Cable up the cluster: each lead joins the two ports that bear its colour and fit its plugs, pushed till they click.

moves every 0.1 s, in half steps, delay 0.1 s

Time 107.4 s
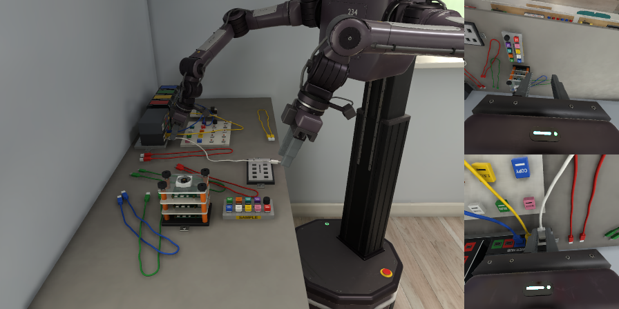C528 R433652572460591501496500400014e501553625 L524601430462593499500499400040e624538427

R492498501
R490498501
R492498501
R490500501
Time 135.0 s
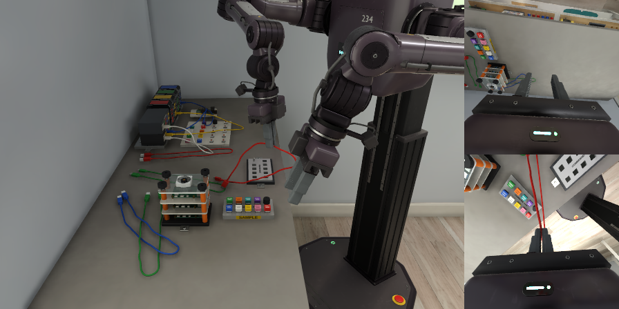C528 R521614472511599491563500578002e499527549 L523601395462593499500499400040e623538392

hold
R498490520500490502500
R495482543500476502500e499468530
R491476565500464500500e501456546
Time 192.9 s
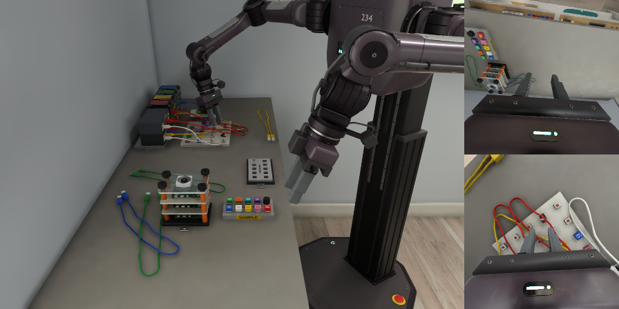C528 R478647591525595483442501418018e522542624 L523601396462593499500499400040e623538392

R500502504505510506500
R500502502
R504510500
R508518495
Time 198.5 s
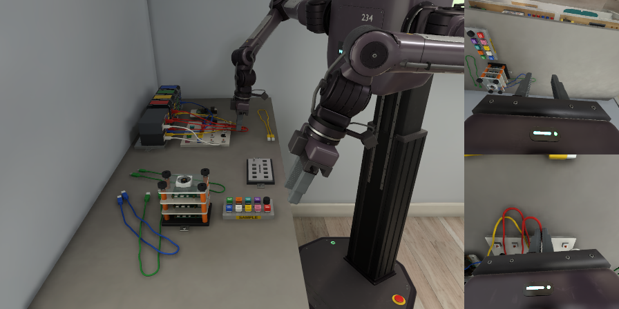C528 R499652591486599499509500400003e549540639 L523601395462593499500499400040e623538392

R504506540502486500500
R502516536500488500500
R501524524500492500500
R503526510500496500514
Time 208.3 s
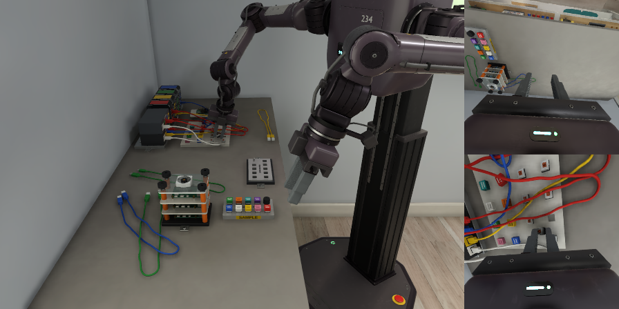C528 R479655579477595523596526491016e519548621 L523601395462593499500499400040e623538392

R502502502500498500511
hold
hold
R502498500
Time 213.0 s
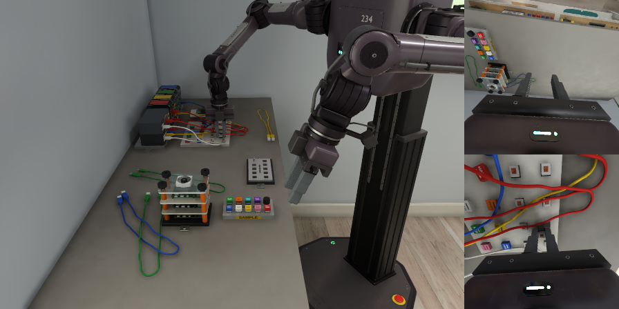C528 R482657582500600500600500501015e525545627 L523601395462593499500499400040e623538392

R514500515500504500500
R509500511500504500500
R507500505
hold
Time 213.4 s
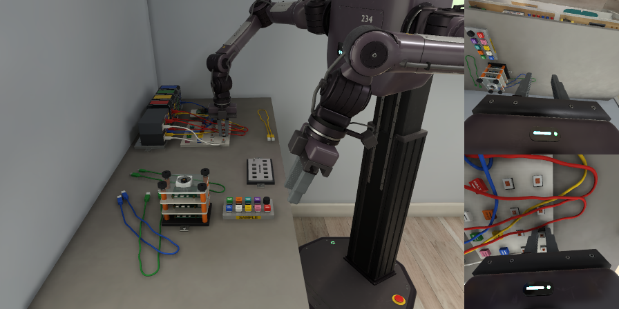C528 R484657586500600500600500497015e528545629 L523601395462593499500499400040e623538392

hold
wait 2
R500500500502500502500
R500502500
R502502502
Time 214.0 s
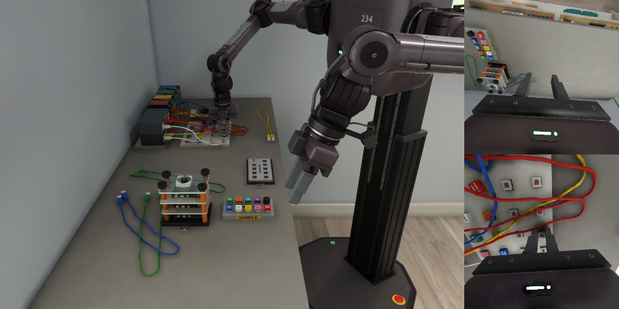C528 R484657586500600500600500497015e528545629 L523601395462593499500499400040e623538392

R502502502
R502502500
hold
hold
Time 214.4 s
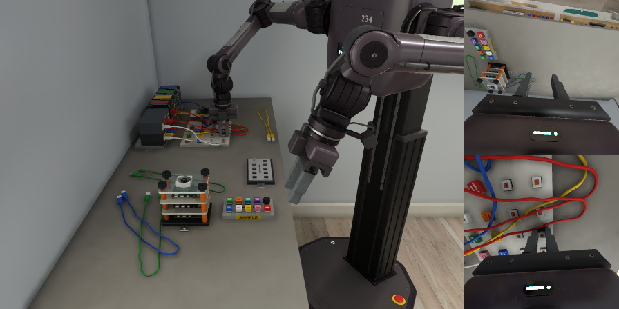C528 R484658586500600501600500497015e527545628 L523601395462593499500499400040e623538392

hold
hold
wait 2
R502500502498500500507
hold
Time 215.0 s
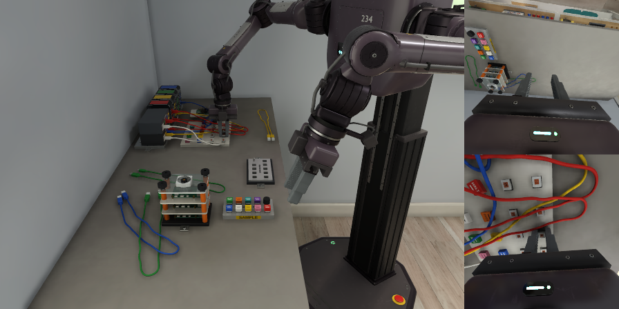C528 R484658586500600501600500497015e527545628 L523601395462593499500499400040e623538392

hold
hold
hold
R502498500
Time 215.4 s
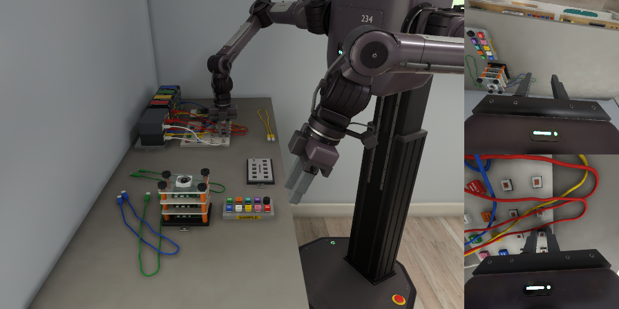C528 R484658586500600500600500497022e528545628 L523601395462593499500499400040e623538392

R502498498
R501498494
R501498492
R501496492
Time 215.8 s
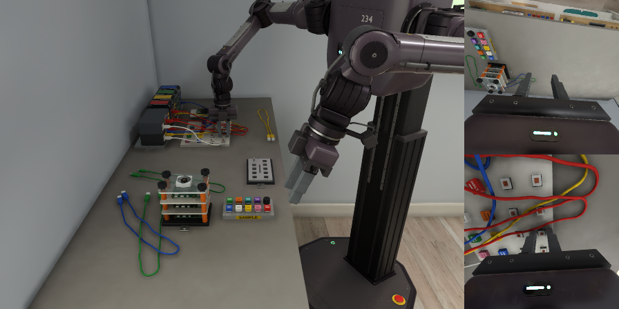C528 R484658585500600500600500497022e527545628 L523601395462593499500499400040e623538392

R501494492
R501492494
R502486498
R502478502
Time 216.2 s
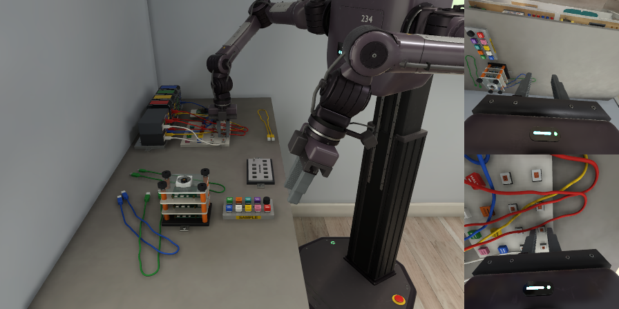C528 R484657583500600500600500497022e527545628 L523601395462593499500499400040e623538392

R502468502
R502460500
R504454500
R502450500
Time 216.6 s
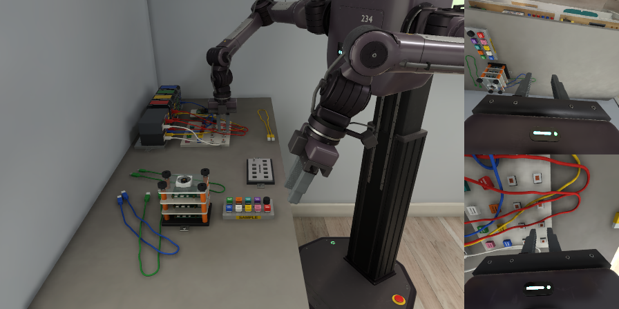C528 R484649584500600500600500497022e529544630 L523601395462593499500499400040e623538392

R502456502
R502464500
R502480500
hold
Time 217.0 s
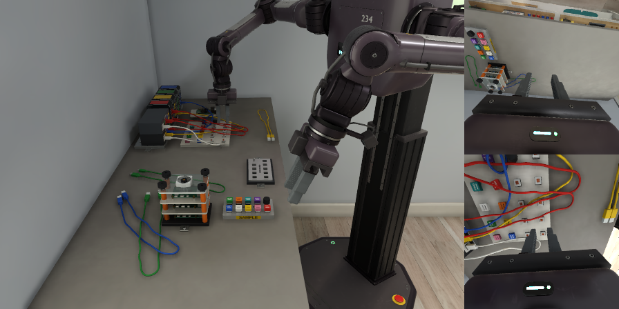C528 R484641584499600500600501497022e533542632 L523601395462593499500499400040e623538392

hold
hold
hold
R501480494498504500495
R500460484494510501500
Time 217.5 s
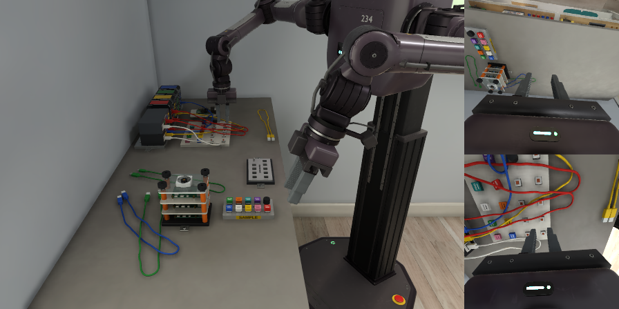C528 R484640583500600500600500497022e533542632 L523601395462593499500499400040e623538392

R494444466492516501500
R490436449488524499500
R486442425484532502500
R482458407482538504500
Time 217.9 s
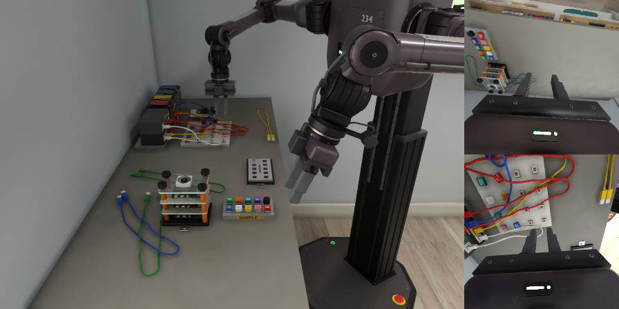C528 R483629576499600494599500485017e533541632 L523601396462593499500499400040e623538392

R481474397481542506500
R481486397481542506500
R481494403483538508500
R485498413485534510500
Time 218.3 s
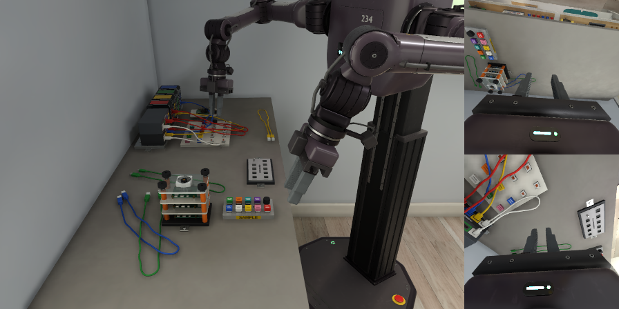C528 R477623552490597480588500452017e524542626 L523601395462593499500499400040e623538392

R489498437489526507500e469500475
R493498458492518505500e476496480
R496498480
R500498496498502500500
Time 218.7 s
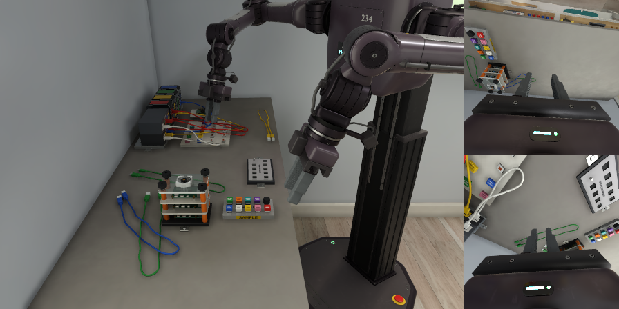C528 R475623540481595476578500438017e519542622 L523601395462593499500499400040e623538392

R502498502
hold
hold
hold
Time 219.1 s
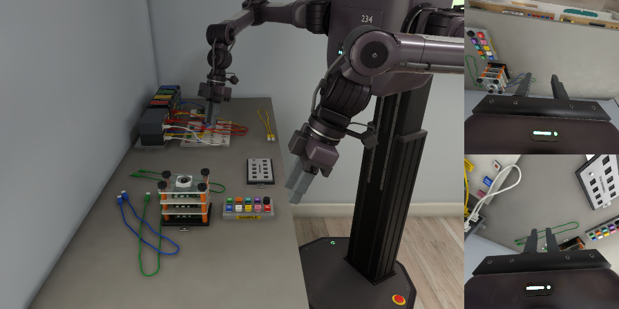C528 R475623539481595476578499437017e519542622 L523601395462593499500499400040e623538392

hold
hold
R502498504
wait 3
R500500500 B499498496
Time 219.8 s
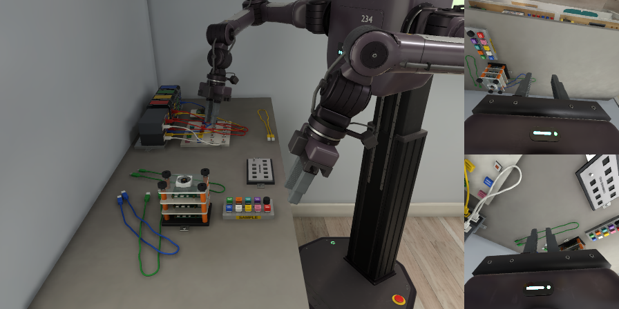C528 R475623539481595476578499437017e519542622 L523601395462593499500499400040e623538392

B497492482
B494485464
R501500510 B491479450
B488476442
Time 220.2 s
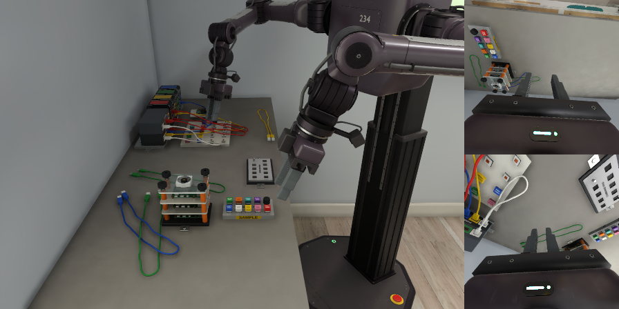C528 R476623553479595478573500432017e529542637 L513602406462593503493500400040e610538398

B488475442
B490478449
B493484463
L503504490 B496493481
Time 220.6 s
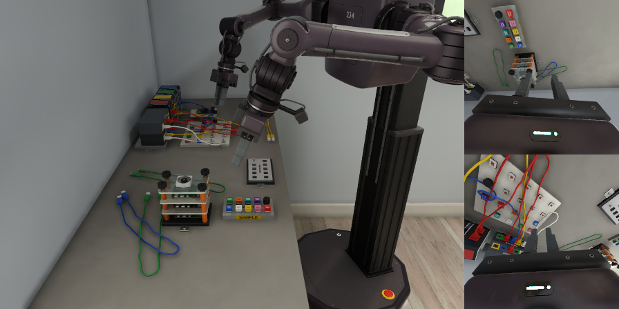C528 R481623586476595480562499421017e544542656 L496600435463593507477499403040e593538409

hold
hold
hold
hold
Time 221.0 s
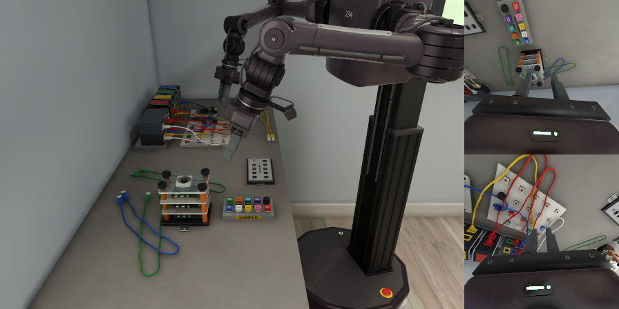C528 R483623591476595481559499419017e547542659 L493601439463593509474499403040e589538411

hold
hold
hold
hold
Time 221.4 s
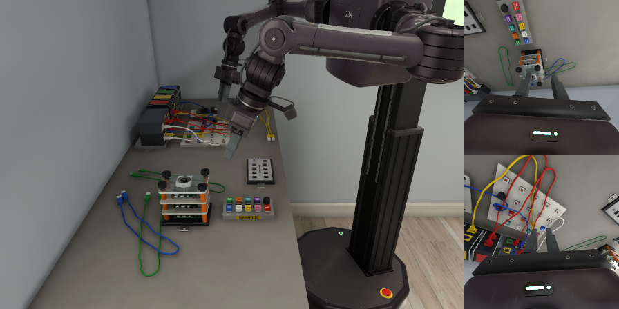C528 R483623592476595481559499419017e548542660 L493601440463593509474499403040e589538411

R502498496
R504498481
R504498461
R505500435500502500500
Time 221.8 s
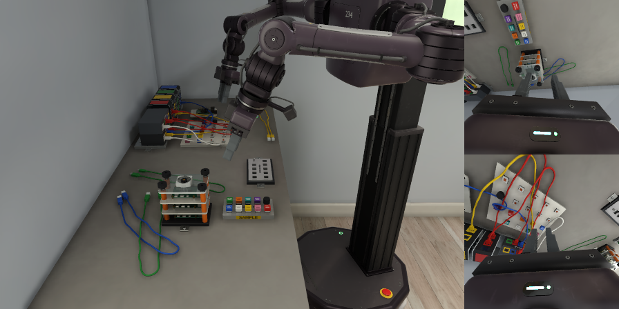C528 R484623590476595481559499419017e547542659 L493601440463593509474499403040e589538411

R507500413
R509498398500502502500
R508498392e422500432
R508498392498502502500
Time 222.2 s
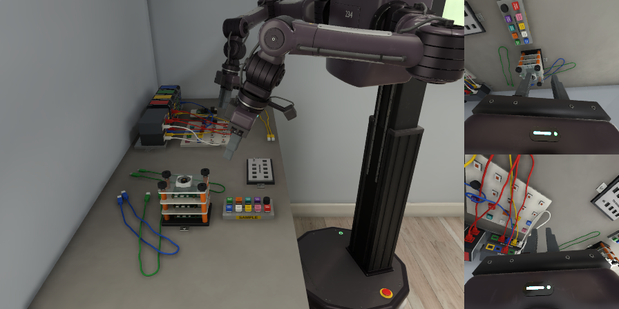C528 R484623572475595482558500419017e534544650 L493601440463593509474499403040e589538411

R507498395498504502500
R508498392
R508498392
R509500394500502500500
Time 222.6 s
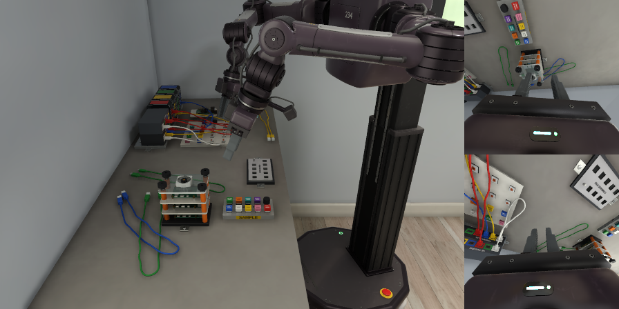C528 R486623545473595482556500417017e516545626 L493601440463593509474499403040e589538411

R508500392498504502500e461500396
R506504393
R507508395
R509520398498502500500
